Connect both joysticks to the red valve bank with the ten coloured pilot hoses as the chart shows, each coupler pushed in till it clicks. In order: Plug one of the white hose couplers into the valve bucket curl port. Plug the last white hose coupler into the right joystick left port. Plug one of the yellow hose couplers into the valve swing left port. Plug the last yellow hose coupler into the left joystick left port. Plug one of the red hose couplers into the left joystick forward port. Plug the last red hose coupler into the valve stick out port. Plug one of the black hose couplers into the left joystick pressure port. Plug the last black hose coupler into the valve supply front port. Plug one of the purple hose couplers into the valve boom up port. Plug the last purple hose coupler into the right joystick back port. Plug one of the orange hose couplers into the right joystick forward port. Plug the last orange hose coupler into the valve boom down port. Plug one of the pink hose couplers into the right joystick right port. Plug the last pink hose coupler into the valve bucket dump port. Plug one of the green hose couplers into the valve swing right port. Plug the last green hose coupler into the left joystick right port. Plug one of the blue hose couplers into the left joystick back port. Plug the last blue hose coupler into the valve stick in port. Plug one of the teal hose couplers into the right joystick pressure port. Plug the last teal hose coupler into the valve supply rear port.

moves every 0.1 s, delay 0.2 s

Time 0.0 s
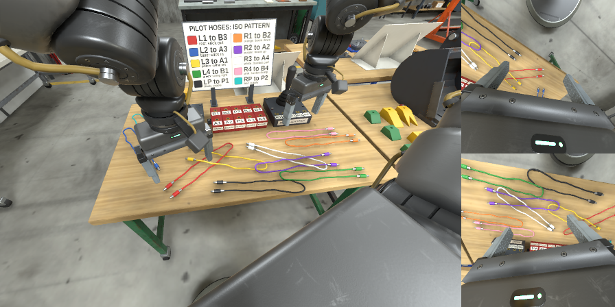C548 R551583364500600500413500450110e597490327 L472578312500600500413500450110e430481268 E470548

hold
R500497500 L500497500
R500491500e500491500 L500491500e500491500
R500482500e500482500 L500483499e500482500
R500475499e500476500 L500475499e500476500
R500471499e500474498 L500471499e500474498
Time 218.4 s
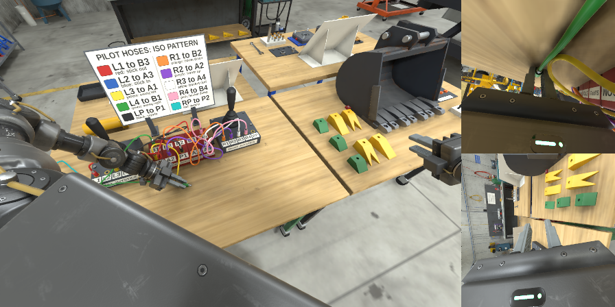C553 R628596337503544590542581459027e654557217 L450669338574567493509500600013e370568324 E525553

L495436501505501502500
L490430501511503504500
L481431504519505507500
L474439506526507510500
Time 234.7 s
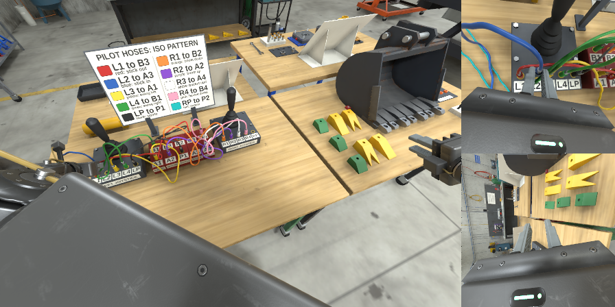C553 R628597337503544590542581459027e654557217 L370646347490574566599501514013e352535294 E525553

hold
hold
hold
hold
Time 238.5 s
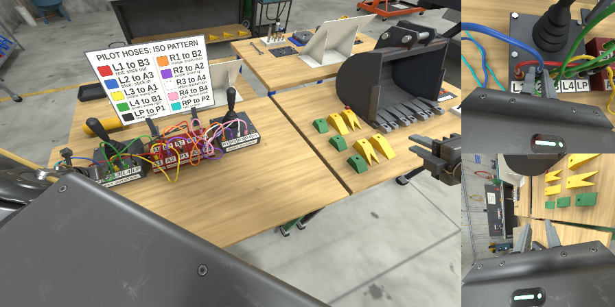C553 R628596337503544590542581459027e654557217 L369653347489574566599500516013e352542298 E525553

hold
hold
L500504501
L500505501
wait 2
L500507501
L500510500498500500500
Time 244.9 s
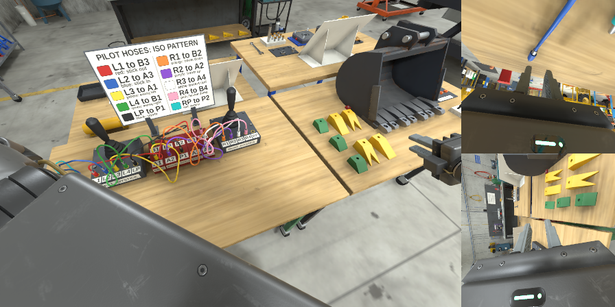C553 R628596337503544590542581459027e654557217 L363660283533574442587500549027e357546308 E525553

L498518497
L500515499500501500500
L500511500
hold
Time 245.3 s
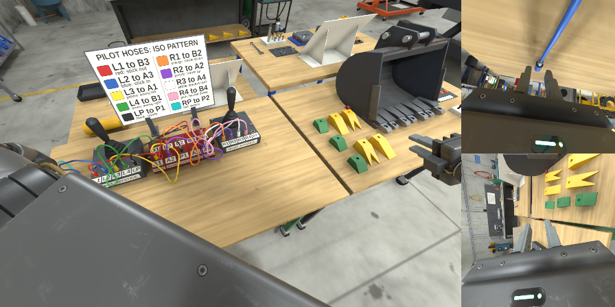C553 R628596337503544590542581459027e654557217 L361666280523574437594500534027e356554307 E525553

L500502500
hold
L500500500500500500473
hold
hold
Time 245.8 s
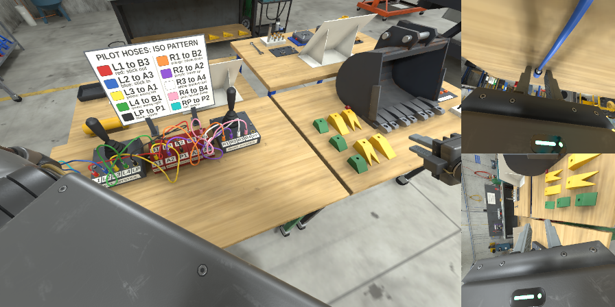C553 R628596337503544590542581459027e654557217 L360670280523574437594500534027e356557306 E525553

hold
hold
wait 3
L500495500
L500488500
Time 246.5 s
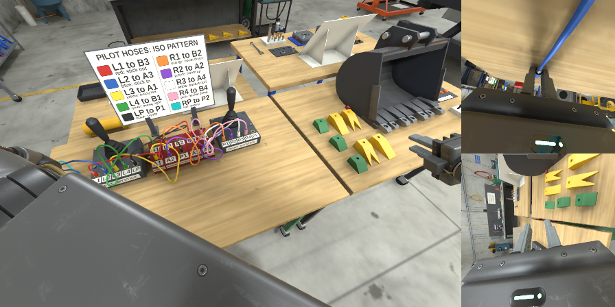C553 R628596337503544590542581459027e654557217 L361670280523574437594500534013e356557306 E525553

L502477503502502499500
L505468507504504497500
L510461515508508494500
L516458522512511491500
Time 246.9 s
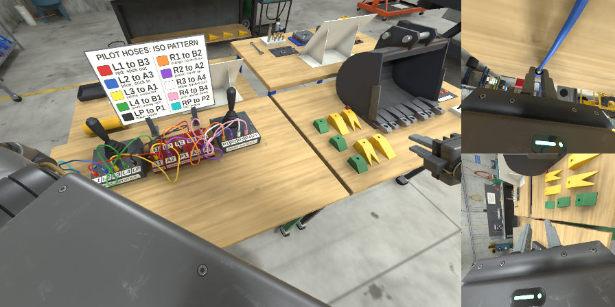C553 R628596337503544590542581459027e654557217 L361664280522575438595499532013e357552307 E525553

L522454531517514489500
L527450536520515487500
L532449540523516487500
L537451541525515488500
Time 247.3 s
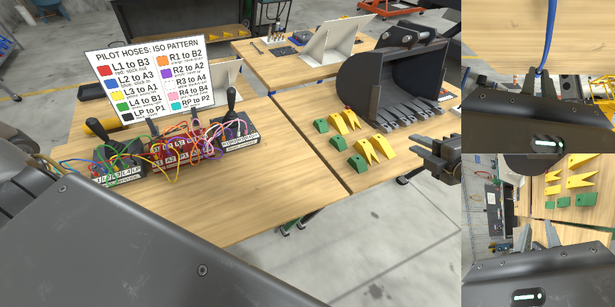C553 R628596337503544590542581459027e654557217 L367647290522583448598484515013e361530311 E525553

L543457542526514489500
L548463543526513490500
L554472544526512491500
L557479545527510492500
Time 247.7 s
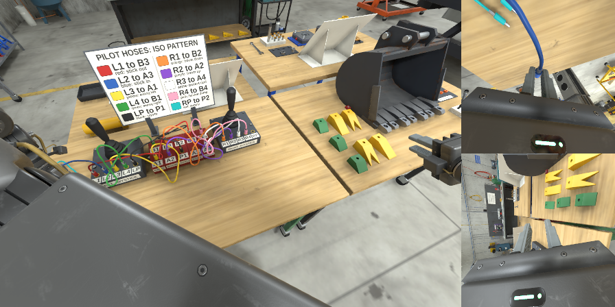C553 R628596337503544590542581459027e654557217 L382629306526592472594469488013e367505306 E525553

L560486546527508493500
L561491546526506494500
L561497547525505496500
L560501548525503497500
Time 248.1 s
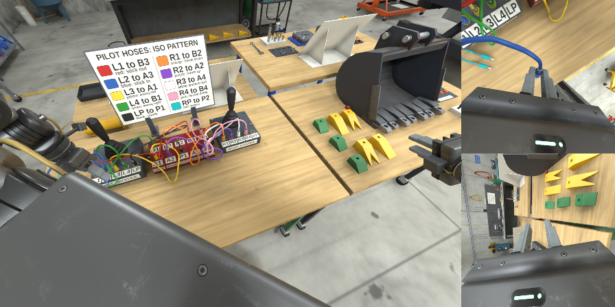C553 R628596337503544590542581459027e654557217 L404622323533594502589469465013e368498298 E525553

L557505549524501498500
L555508550524500498500
L550510550523498499500
L546512550521497499500
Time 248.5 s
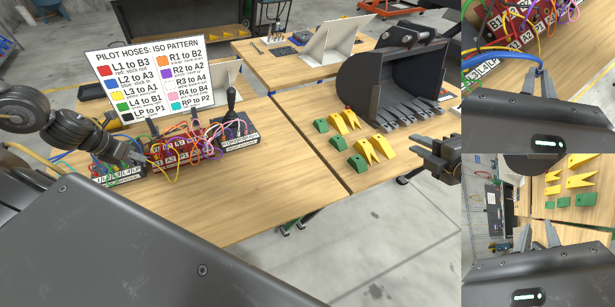C553 R628596337503544590542581459027e654557217 L426622341537588530586480453013e363511303 E525553

L537509546520495500500
L527506541519493500500
L523517536517493501500
L524535532513494501500
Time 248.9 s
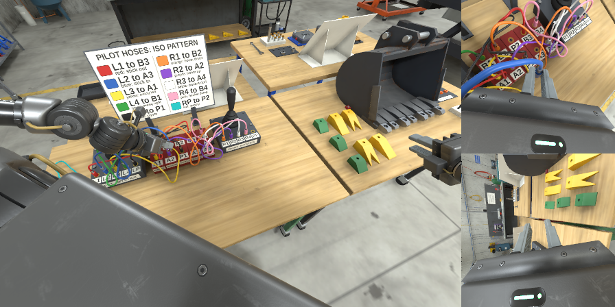C553 R628596337503544590542581459027e654557217 L443626359536576554588492453013e358545310 E525553

L520550527508496501500
L512554521504497501500
L506545515
L504532510
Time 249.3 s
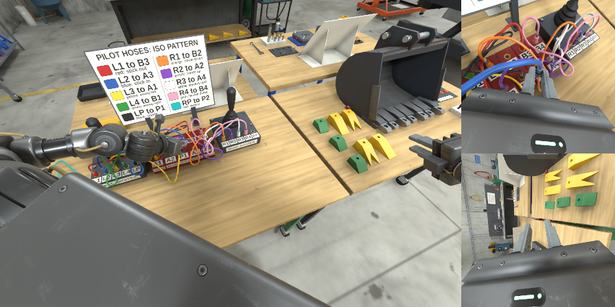C553 R628596337503544590542581459027e654557217 L450636370531568567591499458013e363581308 E525553

L506518510501500500500
L510509514
L511503515
L508500512
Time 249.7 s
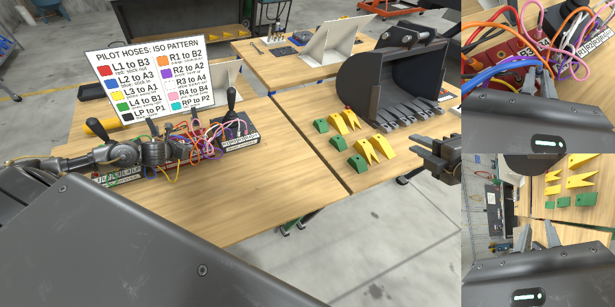C553 R628596337503544590542581459027e654557217 L453650376530566568591501459013e369597303 E525553

L504500506
hold
L501500500
hold
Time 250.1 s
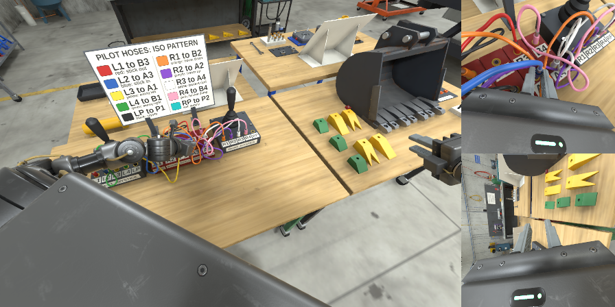C553 R628596337503544590542581459027e654557217 L456650380530566568591501459013e373600305 E525553

hold
hold
hold
hold
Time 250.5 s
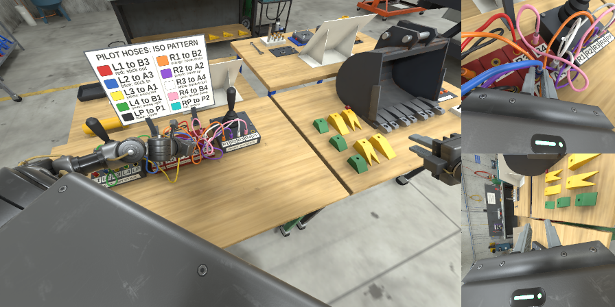C553 R628596337503544590542581459027e654557217 L456650380530566568591501459013e373601305 E525553

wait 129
L500501501
L500503501
L500506501
L500509500
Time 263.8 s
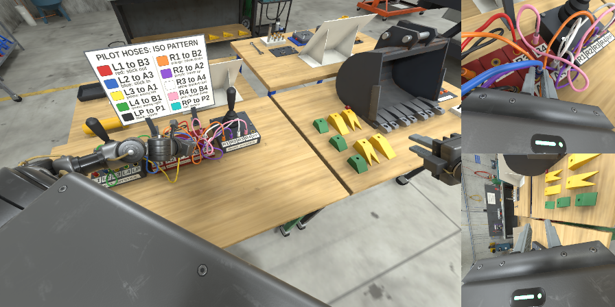C553 R628596337503544590542581459027e654557217 L456650381530566568591501459013e373601305 E525553

L500511500499500501500
L500513499
L499515499498501501500
L499515499497501501500
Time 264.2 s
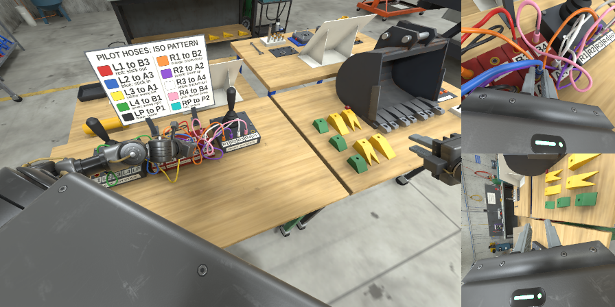C553 R628596337503544590542581459027e654557218 L456652381530566569591501459013e374602305 E525553

L499517499
L499519499496500503500
hold
L499514499497500502500
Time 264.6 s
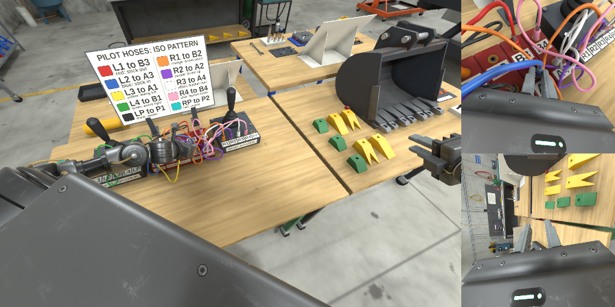C553 R628596337503544590542581459027e654557218 L456655381530566568591501459013e374603305 E525553

L500510500498501501500e503505497
L500505500499501500500
L500504500
hold
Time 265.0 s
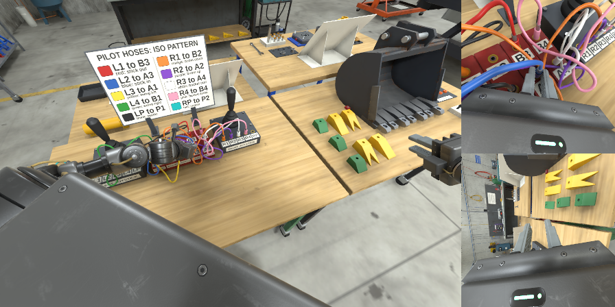C553 R628596337503544590542581459027e653557218 L456655381530566569591501459013e374604304 E525553

hold
hold
hold
L500500501500500500500
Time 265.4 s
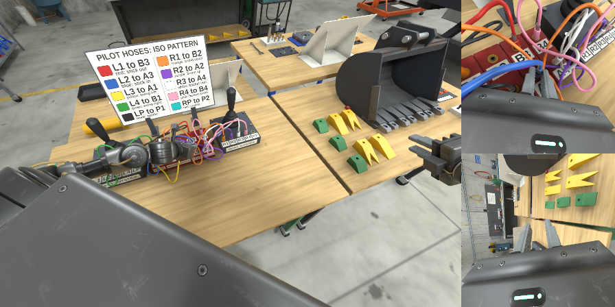C553 R628597337503544590542581459027e654557218 L456655381531566569591500459013e374604303 E525553

hold
hold
hold
L500500500
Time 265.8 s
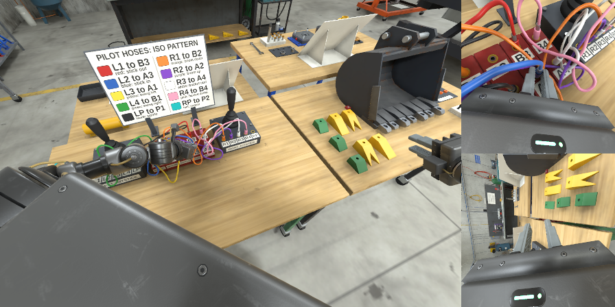C553 R628597337503544590542581459027e654557217 L456655381531566568591500459013e374604303 E525553

hold
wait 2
L500500500500500500510
hold
hold
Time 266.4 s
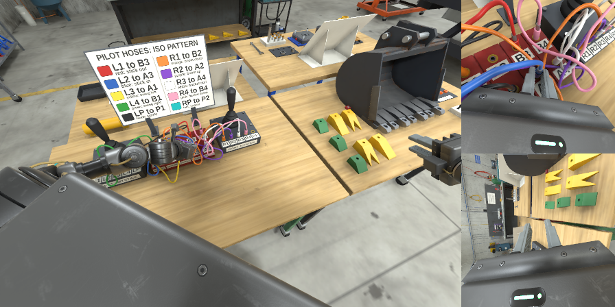C553 R628597337503544590542581459027e654557217 L456655380531566568591500459013e374604303 E525553

hold
L499500499
L497497494499500501500
L494491488499500501504
L490478479
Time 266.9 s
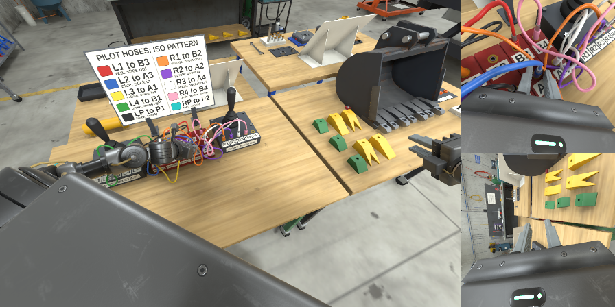C553 R628597337503544590542581459027e654557217 L456655380531566569591500459023e374604303 E525553

L488463473
L489450475499501500500
L491445480498502499500
L489448484494505497500
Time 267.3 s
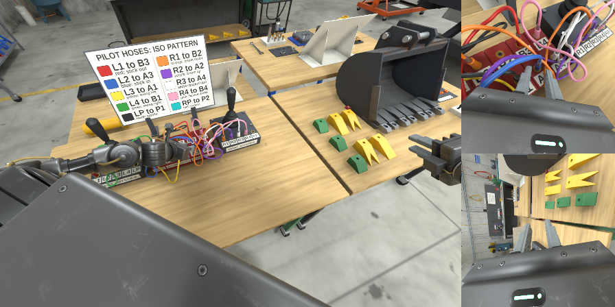C553 R628597337503544590542581459027e654557217 L452647373530567568591501459027e368595302 E525553

L485455483488508496500
L477463479482509496500
L470468475478508496500e494379496
L459473470473504496500e503382484
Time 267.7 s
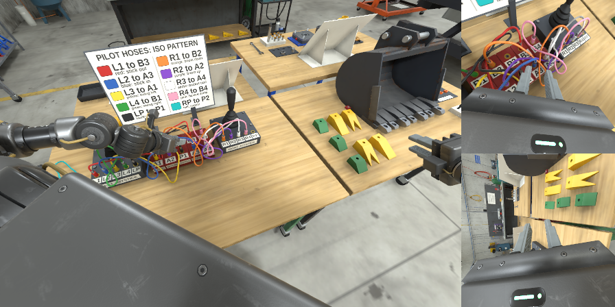C553 R628597337503544590542581459027e654557217 L448628366536570561588495454027e360566310 E525553

L447476468469500498500
L436482465466494500500
L430489465465489502500
L427497464464484503500
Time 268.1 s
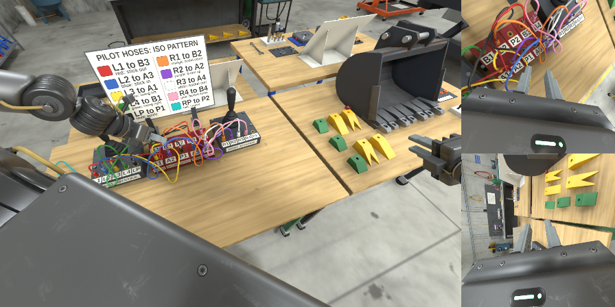C553 R628597337503544590542581459027e654557217 L437618357543582537585477452027e360523306 E525553

L427503465465480505500
L428509464466475505500
L430513464467472506500
L432518463468468506500
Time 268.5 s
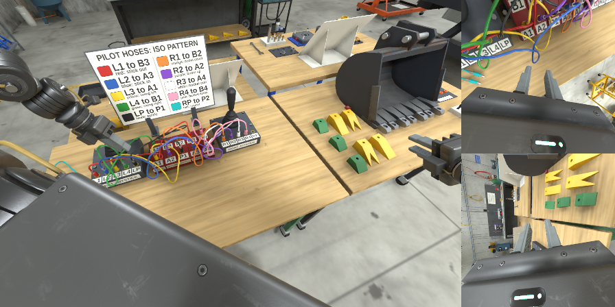C553 R628597337503544590542581459027e654557217 L407615342537593500592463485027e364505299 E525553

L435522462469465507500
L439530462470464506500
L447538465473464506500
L457549471478469505500
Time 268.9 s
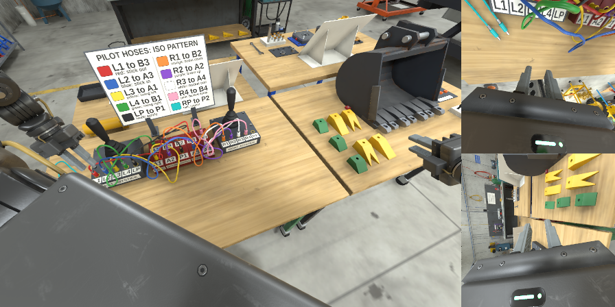C553 R628597337503544590542581459027e654557217 L381621327536590476589474538027e364508301 E525553

L470558478484476504500
L483561487490485502500
L492559493495492501500
L498548498
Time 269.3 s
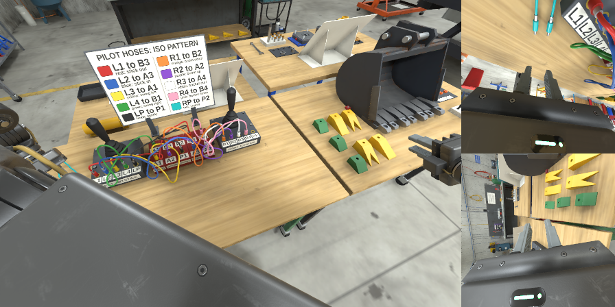C553 R628597337503544590542581459027e654557217 L364638316544583466566496575027e358526305 E525553

L500533500
L500518500
hold
L500502500
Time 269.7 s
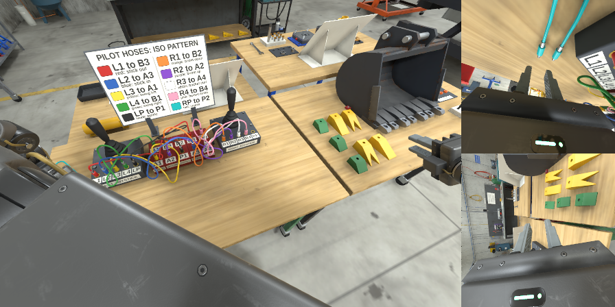C553 R628597337503544590542581459027e654557217 L362657314546581465560500580027e357545307 E525553

hold
hold
L500512500
L499522500500499500500
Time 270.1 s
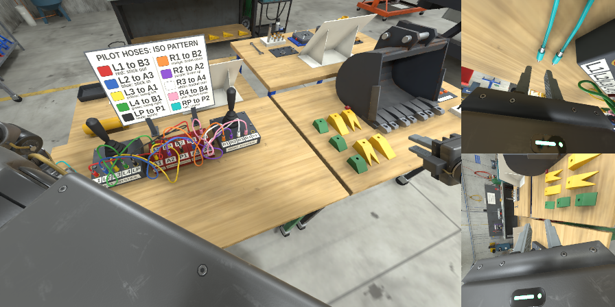C553 R628597337503544590542581459027e654557217 L362659314546582465560500580027e356547307 E525553

L499527500
L499523500
L500517500
L501510500
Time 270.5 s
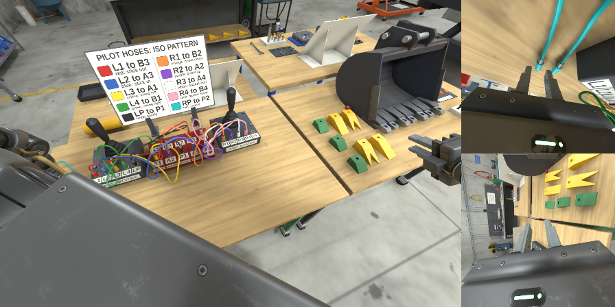C553 R628597337503544590542581459027e654557217 L362667314546582466560500580027e357554307 E525553

L500504500
hold
hold
L500501500500500500473
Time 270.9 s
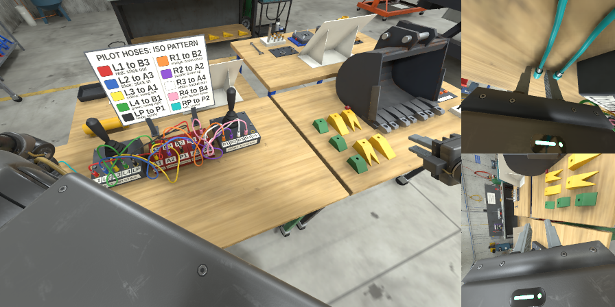C553 R628597337503544590542581459027e654557217 L362670314546582466560500580027e357559307 E525553

hold
hold
hold
hold
hold
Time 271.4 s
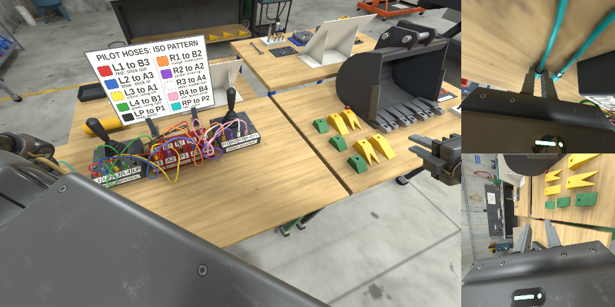C553 R628597337503544590542581459027e654557217 L362670314546582466560500580013e357559307 E525553

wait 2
L502498498500499500500
L507493494500497500500
L516483487500493501500
L527475480500488500500
L541477476501481500500
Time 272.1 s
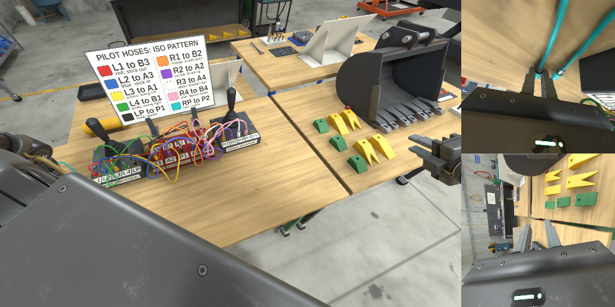C553 R628597337503544590542581459027e654557217 L364669312547582467558500582013e357557307 E525553

L553485476501475499500
L561493482500471499500
L563496488500471499500
L563497494500475499500
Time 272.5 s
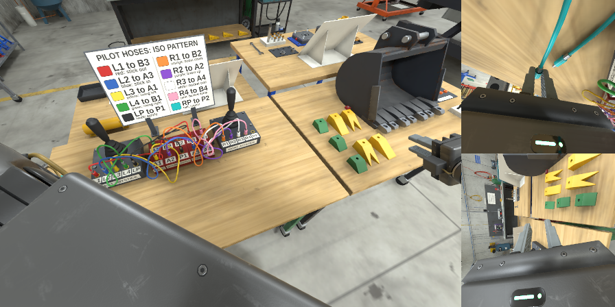C553 R628597337503544590542581459027e653557217 L380662304553582480535500594013e356540306 E525553

L564498498500479499500
L566499503501483500500
L566499507502487500500
L563499511503490500500
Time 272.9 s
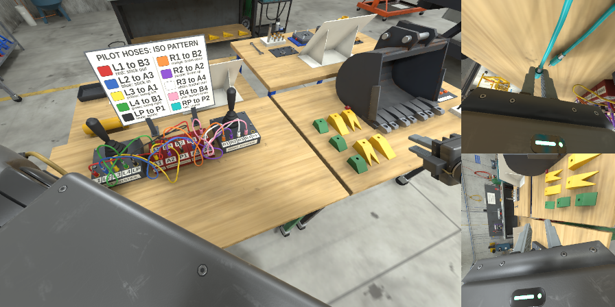C553 R628597337503544590542581459027e654557217 L404661302557582498503500600013e356540305 E525553

L561499515504491500500
L561500518506492500500
L561500521507493501500
L561500522508494501500
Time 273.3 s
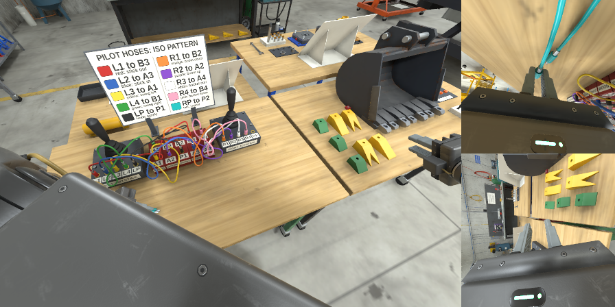C553 R628597337503544590542581459027e654557217 L429661307557582510489496599013e355549305 E525553

L560499523508494501500
L561499523508495501500
L561499523507495502500
L561499521507495502500e537559519
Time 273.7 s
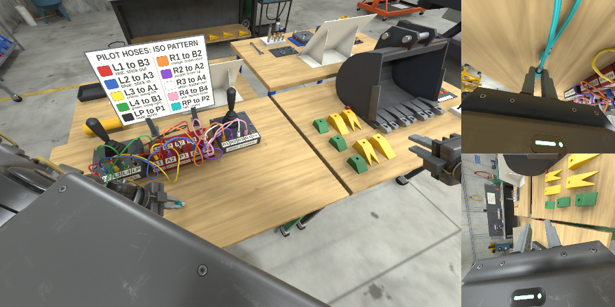C553 R628597337503544590542581459027e654557217 L452661316554581523481486597013e359568307 E525553

L561499520507495502500
L561499518506496502500
L561499518506496502500
L561499519506496503500
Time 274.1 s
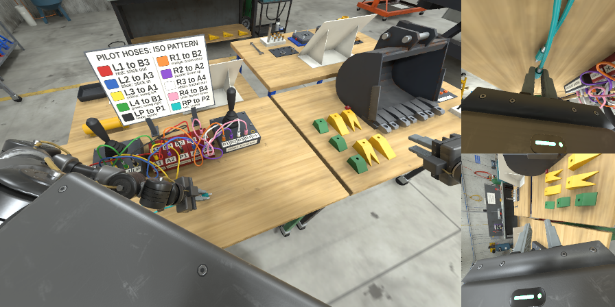C553 R628597337503544590542581459027e654557217 L476661324550580533476476594013e372591314 E525553

L561499520506496503500
L560498523507497504500e578520535
L559499525508497505500e581522525
L555499529510498506500e575520513
